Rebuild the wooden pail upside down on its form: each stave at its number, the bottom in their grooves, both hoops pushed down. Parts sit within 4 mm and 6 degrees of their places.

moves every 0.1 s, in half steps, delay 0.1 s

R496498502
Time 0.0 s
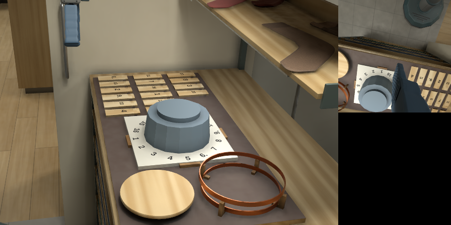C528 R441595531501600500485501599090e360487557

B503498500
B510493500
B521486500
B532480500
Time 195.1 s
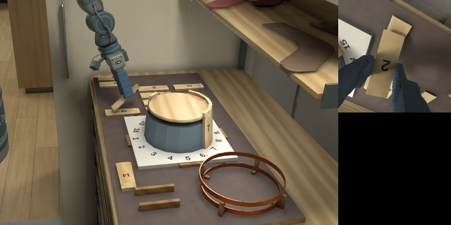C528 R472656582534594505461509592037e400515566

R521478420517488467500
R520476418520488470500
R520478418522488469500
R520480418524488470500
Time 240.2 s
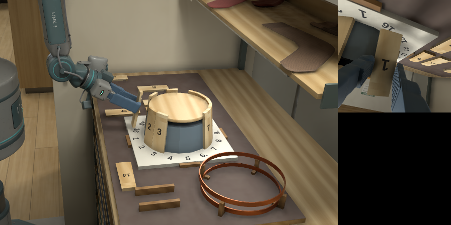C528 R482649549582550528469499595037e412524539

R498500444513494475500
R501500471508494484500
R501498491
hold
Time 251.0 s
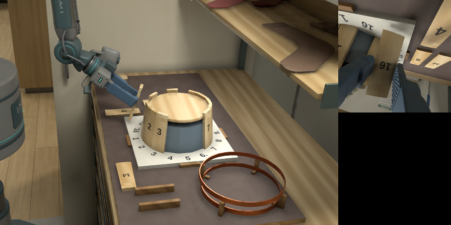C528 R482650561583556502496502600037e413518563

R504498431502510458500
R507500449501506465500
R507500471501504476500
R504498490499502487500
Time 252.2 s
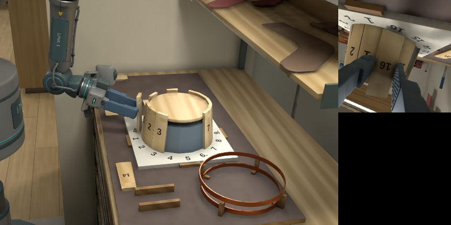C528 R487651547595530498502501600037e427537547

R511504500
R503502501
R499500503500500500510
R499498503500500500508
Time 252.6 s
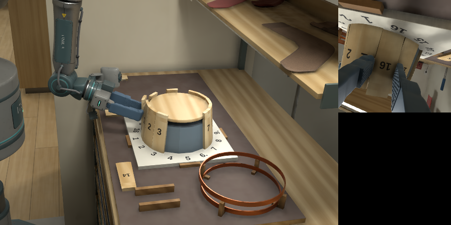C528 R489653546595531498502501600037e428538548

hold
hold
R496498502
R495498504
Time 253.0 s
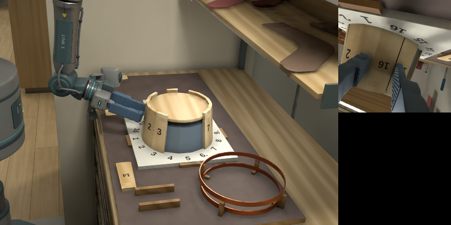C528 R490653547595531498502501600045e428538548

R493498505
R495496504
hold
hold
hold
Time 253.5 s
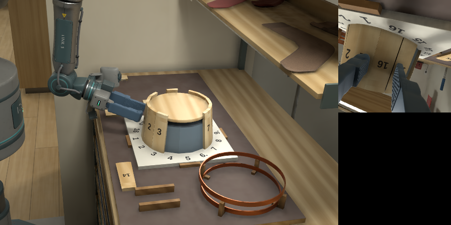C528 R489653547595531498502501600045e428538548

hold
hold
R498496505
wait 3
R484494504
R472490501
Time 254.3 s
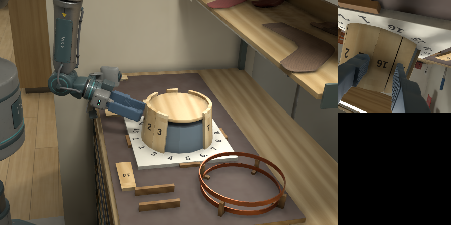C528 R489653548595531498502501600045e428538549

R468488476497496499500
R478492447496494500500
R483498418
R486502410500500500500
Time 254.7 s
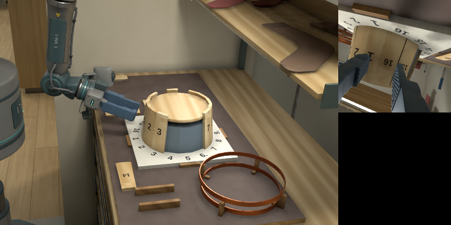C528 R484651543595531499500503600045e425537542

R487502423502504499500
R492498445504504498500
R495496474
hold
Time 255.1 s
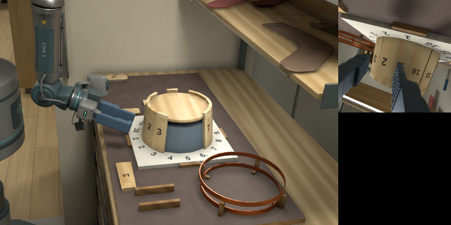C528 R482652527595530499501502600045e419537529

hold
hold
hold
B501497500
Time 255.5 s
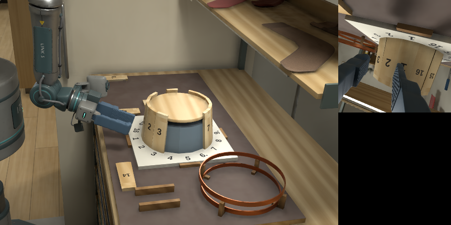C528 R482652526595530498501501600045e418537528

B504489500
B509478500
B514466501
B518455501
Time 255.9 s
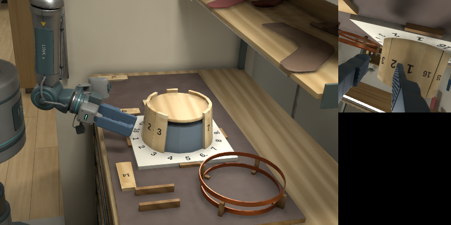C528 R485651521595530498502501600045e421537524

B521446501
R497498499 B523439500
B524436500
B525435500
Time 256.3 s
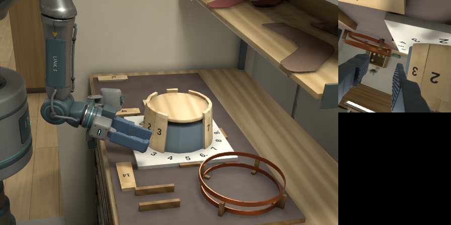C528 R497652500595530498501501600045e432537505

B525437501
B523441501
B520447501
B517455500
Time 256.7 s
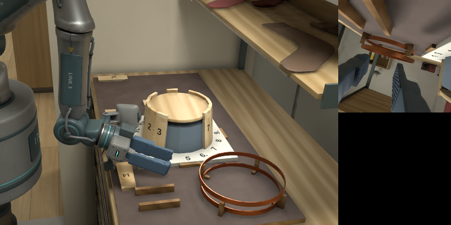C528 R511652477595530499501501600045e445537482

B513466500
B508478500
hold
hold
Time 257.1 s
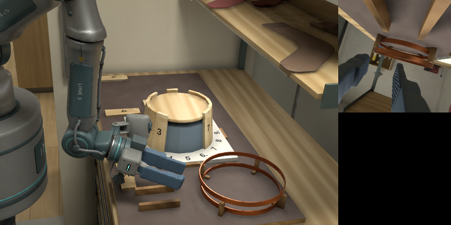C528 R517652466595530499501501600045e453537468

hold
hold
hold
hold
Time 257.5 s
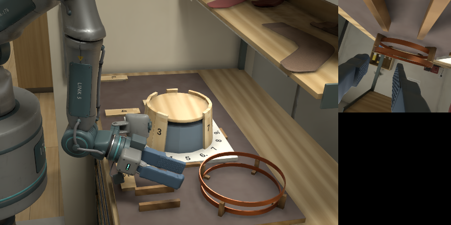C528 R517652466595530499501501600045e453537468

hold
hold
R494496502499502509497
R493496503500502520500
R483492511500504530500
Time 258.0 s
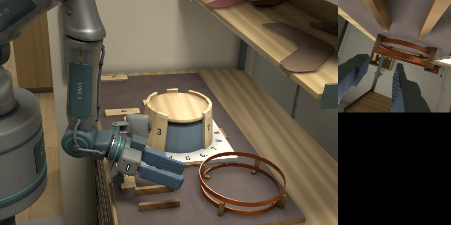C528 R517652466595532498501501600045e453536468

R474492520500504537500
R466490534501504539500
R459490543500502541500
R455492558500502541500
